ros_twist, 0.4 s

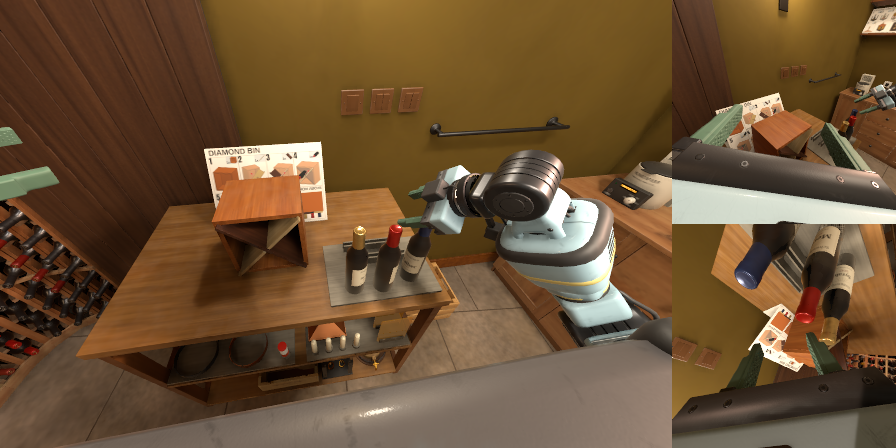R 460 -229 310, 67 30 -68, -71 53 -46, 60. L 437 343 484, 73 -68 -11, -69 -71 -18, 110. Base. Camera 112 -13 616, 72 -11 -68, -15 -99 0

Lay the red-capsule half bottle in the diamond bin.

right_twist: {linear: {x: -0.067, y: -0.038, z: -0.061}, angular: {x: 0.67, y: 0.64, z: -0.46}}
right_gripper: {position: 0.060}
left_twist: {linear: {x: 0.000, y: 0.000, z: 0.000}, angular: {x: 0.00, y: 0.00, z: 0.00}}
left_gripper: {position: 0.110}
cmd_vel: {linear: {x: 0.000, y: 0.000}, angular: {z: 0.000}}
